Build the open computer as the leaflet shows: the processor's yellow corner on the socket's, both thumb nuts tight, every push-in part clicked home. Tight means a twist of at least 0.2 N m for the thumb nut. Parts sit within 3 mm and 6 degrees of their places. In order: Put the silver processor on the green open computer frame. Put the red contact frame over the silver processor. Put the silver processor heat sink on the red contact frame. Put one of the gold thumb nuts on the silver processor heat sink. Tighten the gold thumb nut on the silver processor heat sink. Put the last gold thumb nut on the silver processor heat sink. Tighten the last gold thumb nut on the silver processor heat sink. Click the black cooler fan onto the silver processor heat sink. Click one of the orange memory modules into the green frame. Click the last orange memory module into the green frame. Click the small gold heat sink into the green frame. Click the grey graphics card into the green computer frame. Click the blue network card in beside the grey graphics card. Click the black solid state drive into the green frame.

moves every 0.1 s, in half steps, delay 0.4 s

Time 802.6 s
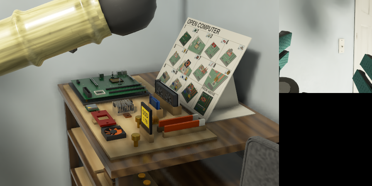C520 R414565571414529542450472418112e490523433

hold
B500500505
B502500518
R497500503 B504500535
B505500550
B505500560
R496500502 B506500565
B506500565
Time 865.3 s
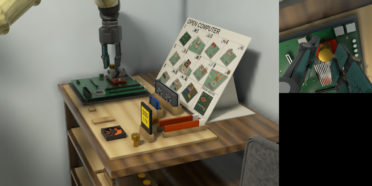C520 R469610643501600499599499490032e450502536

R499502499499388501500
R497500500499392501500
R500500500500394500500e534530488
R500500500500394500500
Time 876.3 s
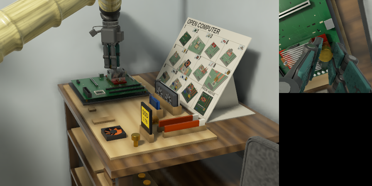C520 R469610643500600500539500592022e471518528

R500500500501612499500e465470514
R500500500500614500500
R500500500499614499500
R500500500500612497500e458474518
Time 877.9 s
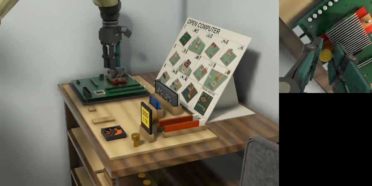C520 R469611643500600500441500419021e435497543

R501500499500482500500e514502494
R500500500499444499500
R499500501499408499500e546510480
R500500500500392500500
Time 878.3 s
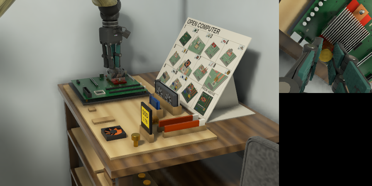C520 R469611643500600499432500426022e433497543

R501500499499388501500
R500500500499388501500
R499500501499388501500e553524479
R499500501499388501500
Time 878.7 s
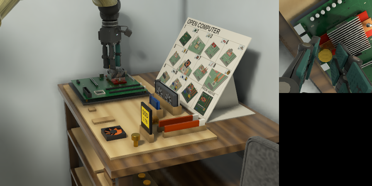C520 R469611643501600499466499406032e439498541

R500500500499388501500
R499500499500388500500e545526482
R499500499500388500500
R500500500499388501500
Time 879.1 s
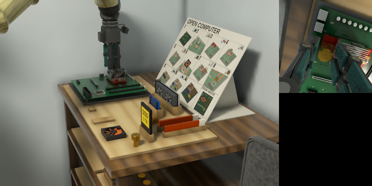C520 R469611643501600499548499412032e450502537

R499500501499388501500e538532486
R499500501499390501500
R500500500500392500500
R500502500500394500500e531530488
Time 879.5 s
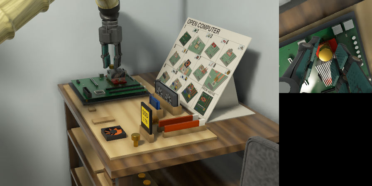C520 R469611643501600499599499489032e461509532

R499500499499394501500
R500500500499394501500
R500500500500394500500e522526491
R497500500500394500500
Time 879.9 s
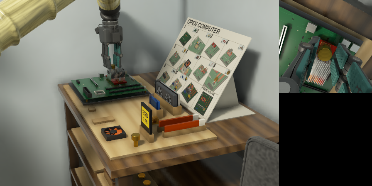C520 R469610643501600499581500558032e467514530

R499500499499392501500e521530492
R500500500499392501500
R500500500500394500500e520528491
R499498501500394500500
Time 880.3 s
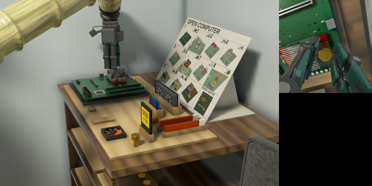C520 R469610643501600499515501599032e472520528

R497500500499394501500e521542495
R499502501499414501500e529562489
R501502499500456500500
hold
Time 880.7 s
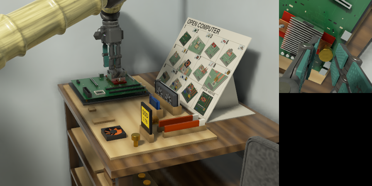C520 R469610643501600499438501579032e476526526

hold
R499500501500500500500
hold
hold
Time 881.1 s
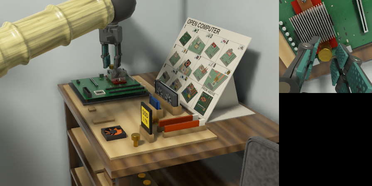C520 R469610643501600499405501530032e481535525

R497498500500500500469
hold
R500500500
hold
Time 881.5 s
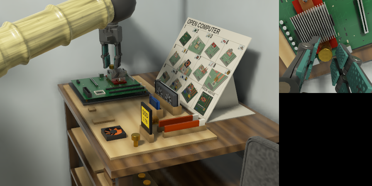C520 R469610643501600499405501530032e481535525

R500500500500520500500e492480503
R500500500500560500500e478452506
R500500500500592500500
R500500500501602499500
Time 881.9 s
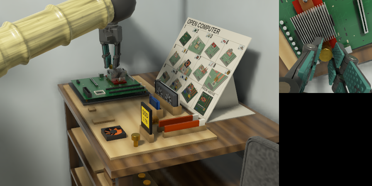C520 R469610643501600499404501530022e481535525

R500500500500604497500
R500500500499606499500e482474505
R500500500499606499500
R500500500499606499500e480474506
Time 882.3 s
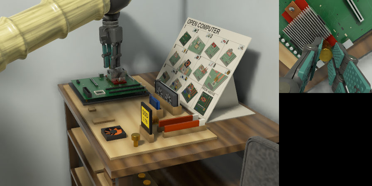C520 R469610643500600499423501564021e477528526

R500500500500608497500
R500500500500608497500e476472508
R500500500500608500500
R500500500500608500500
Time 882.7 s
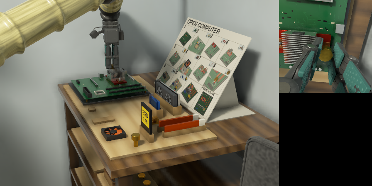C520 R469610643500600499492501600021e474522527

R500500500500608497500e471470511
R500500500500610497500
R500500500500612500500
R500500500501612499500
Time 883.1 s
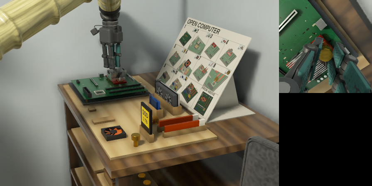C520 R469610643500600499575501567021e467514530

R500500500500612497500e461472515
R500500500499614499500
R500500500499614499500
R500500500500612497500e451474520
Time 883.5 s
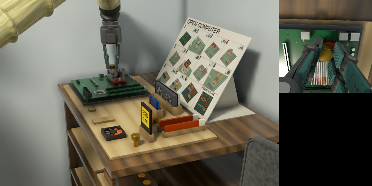C520 R469610643500600499600500500021e462509532

R500500500500612497500
R501500499499614499500
R501500499500614497500e447480521
R501500499500612497500
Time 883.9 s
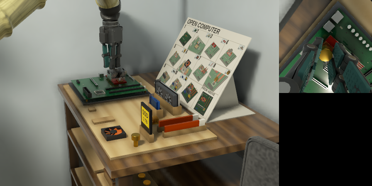C520 R469611643500600499557500418021e451502536

R501500499500612497500
R501500499500584497500
R501500499499538499500
hold
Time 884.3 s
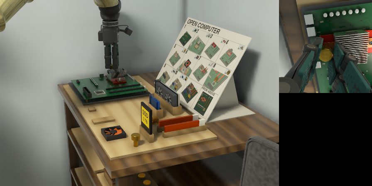C520 R469611643500600500485500401021e443499539

hold
R500500500500500500500
hold
hold
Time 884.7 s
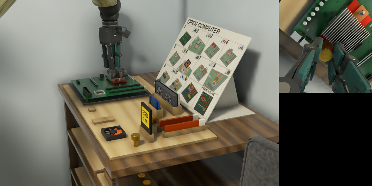C520 R469611643500600499432500426021e434497543

hold
R500500500500500500500
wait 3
R501500499500494500510
R501500499500480500500
R501500499500444500500
R500500500500408500500
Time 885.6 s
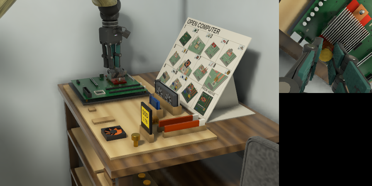C520 R469611643500600499432500427021e434497543

R500500500500390500500e555514477
R500500500499388501500
R500500500499388501500
R499500501500388500500e552522480
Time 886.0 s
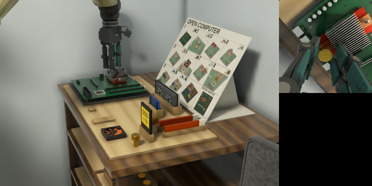C520 R469611643501600499466500406032e439498541

R499500501500388500500
R501500499499388501500
R500500500499388501500e545528482
R499500501500388500500
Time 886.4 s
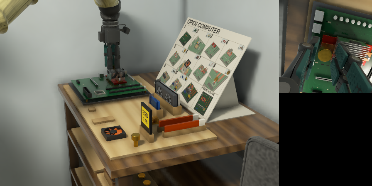C520 R469611643500600499539499408032e447501538

R500500500500388500500
R499500499500388500500e539530485
R497500500499390501500
R500500500499392501500
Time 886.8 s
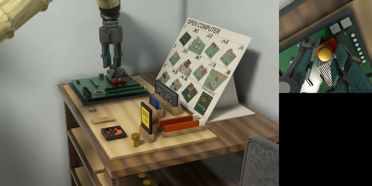C520 R469610643501600499598499479032e460508533

R500500500500394500500e529530489
R499500499500394500500
R500500500500394500500
R500500500500394500500e525530494
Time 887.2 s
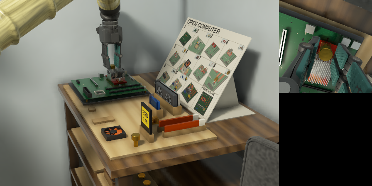C520 R469610643500600499586500550032e465512530

R499500501500394500500
R499502499499394501500
R500500500499392501500e517528494
R499500501500392500500
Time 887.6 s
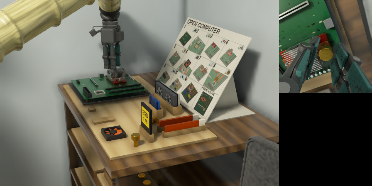C520 R469610643501600499514501599032e472520528

R500500500500394500500e517528494
R497500500500394500500e525544491
R499500499500414500500e531560491
R500500500500456500500
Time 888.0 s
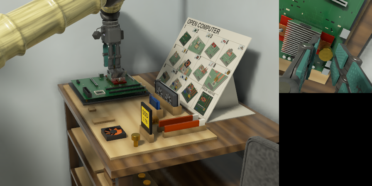C520 R469610643501600499437501578032e476526527

hold
hold
hold
R501500499500500500469
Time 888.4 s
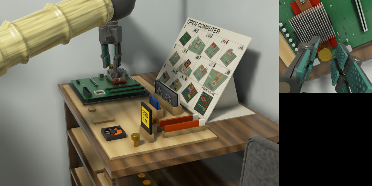C520 R469610643501600499405501531032e480533525

R501500499
hold
hold
R500500500500520500500
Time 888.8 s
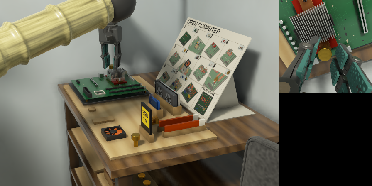C520 R469610643501600499404501529032e481535525

R500500500500560500500
R500500500500590500500
R500500500500602500500
R500500500500606500500e486474506
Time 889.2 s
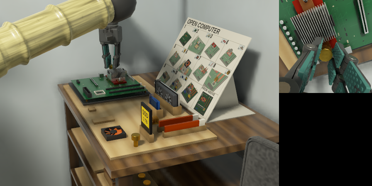C520 R469610643501600499406501535022e481534525

R500500500500606500500
R500500500501606499500e487476505
R500500500500606497500
R500500500500606500500e485476505
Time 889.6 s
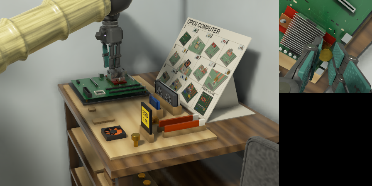C520 R469610643500600499445501583022e478530526

R500500500500606500500
R500500500499606499500e480474506
R500500500500608497500
R500500500500608497500e478472506
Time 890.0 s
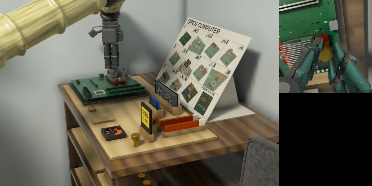C520 R469610643500600499531501595022e475523527

R500500500500606500500
R500500500500608500500
R500500500500610497500e469468509
R500500500500612497500
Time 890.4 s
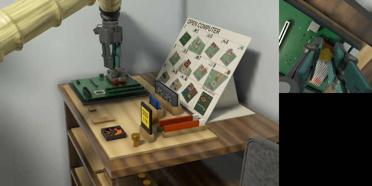C520 R469611643500600499591500542022e470517529

R500500500500612500500
R500500500500610500500e465472514
R500500500499610499500
R500500500500614497500e458472515
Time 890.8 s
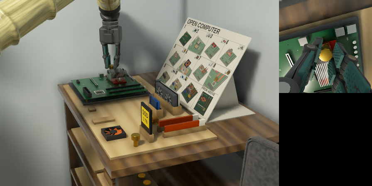C520 R469611643500600499592499462022e464511531

R500500500500616497500
R500500500500616497500
R500500500501618499500e451476520
R500500500501618499500
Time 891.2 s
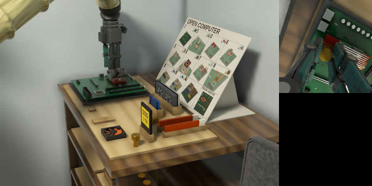C520 R469611643500600499533499405022e456505534

R501500499501616499500
R501500499500590497500
R500500500500500500500
hold
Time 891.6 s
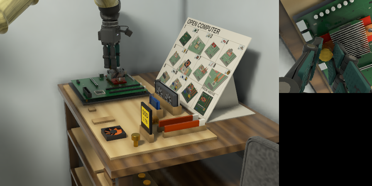C520 R469611643500600499457499410022e448501537

hold
R500500500
hold
hold
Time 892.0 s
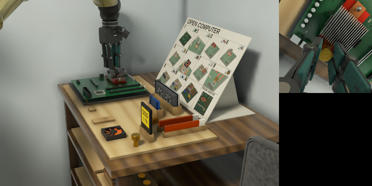C520 R469611643500600499429500429022e441498540

R500500500500524500500
R500500500500564500500e473494511
R500500500500564500500
R500500500500534500500
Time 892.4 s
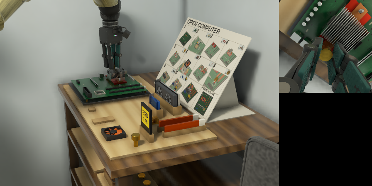C520 R469611643500600500430500428021e442499540

hold
hold
R500500500499500499510
R500500500499500499508
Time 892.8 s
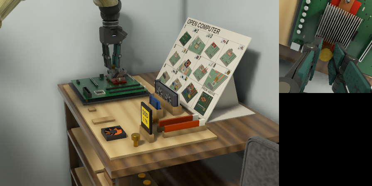C520 R469611643499600500410499456022e438498541

hold
hold
R499494499
R499476499500498500500
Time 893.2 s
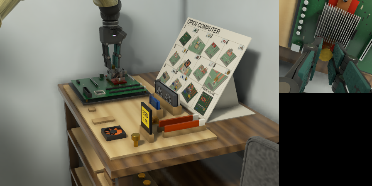C520 R469611643500600499409499458032e437498542

R500458492500492500500
R506454464500474500500
R512458432500452500500e538444431
R519470405500434500500e556440409
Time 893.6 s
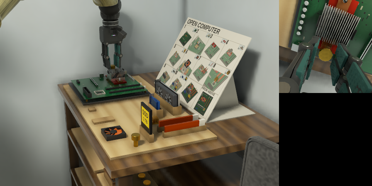C520 R469610643500600499410499457030e437497542

R522480389500424500500e562446399
R521486385499420501500e565454394
R519486383499420501500e568464391
R519486383499420501500e569472386
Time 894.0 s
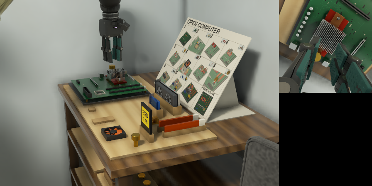C520 R470601633500600499424500435030e440489533

R521486385499420501500e567480382
R522486383497420500500e566490381
R522488383497420500500e565498377
R519488383497420500500e560504372
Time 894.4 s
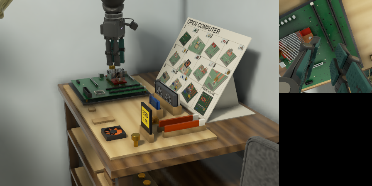C520 R476597604500600501481501402030e457477504

R521488382497420500500e557512370
R522486383497420500500e553520366
R522486383497418500500e549528364
R522488383497418500500e543536362
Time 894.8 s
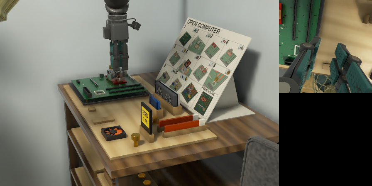C520 R480595582501600501534500406030e468475483

R522488383497420500500e537544362
R522490383497420500500e530552361
R522494383497420500500e524562361
R522504383496420499500e522574364
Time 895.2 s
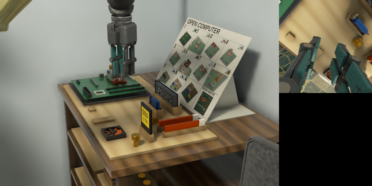C520 R485592553501600501586500449030e481481446

R521514385496422499500e518584365
R520532392497426500500e514594378
R519552402497432500500e511600395
R514568427496450499500e511586428
